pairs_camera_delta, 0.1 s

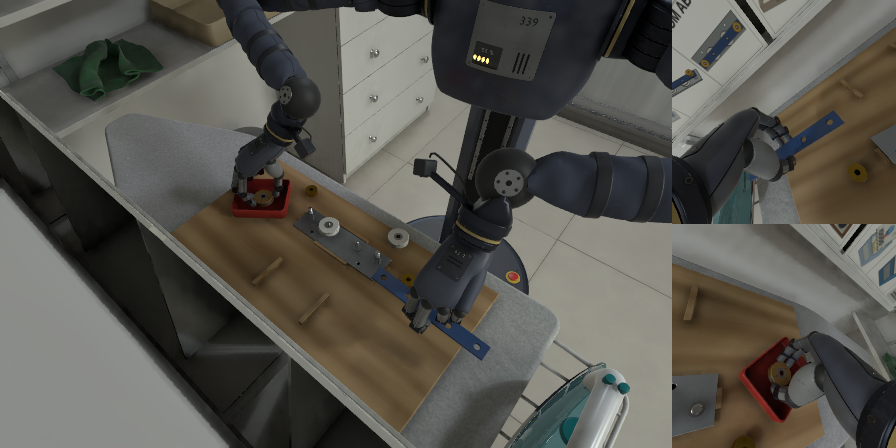R -148 -59 859, 5 62 78, -96 26 -14, 33, tips 15 24 124, 24 72 126, 6 72 125, -10 42 56, -22 41 51. L 134 124 614, 5 63 78, 66 -61 45, 20, tips 15 -29 124, 24 -64 125, 6 -65 125, -10 -43 56, -22 -42 51. Base. Camera 1536, -5 -63 -78

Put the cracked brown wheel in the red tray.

R: position x=+0 y=+2 z=+3 grip=-15 thumb thumb_x=+1 thumb_y=+11 thumb_z=-2 index index_x=-1 index_y=-6 index_z=-1 middle middle_x=+0 middle_y=-5 middle_z=-1 ring ring_x=+0 ring_y=+0 ring_z=+0 little little_x=+1 little_y=-1 little_z=+1 | L: position x=+0 y=+0 z=+0 rotation rx=+0.1 ry=+0.1 rz=+0.0 grip=-15 thumb thumb_x=+1 thumb_y=-7 thumb_z=-2 index index_x=-1 index_y=+3 index_z=-1 middle middle_x=+0 middle_y=+3 middle_z=-1 ring ring_x=+0 ring_y=+0 ring_z=+0 little little_x=+0 little_y=+0 little_z=+0 | base forward=+0 left=+0 turn_left=+0.0
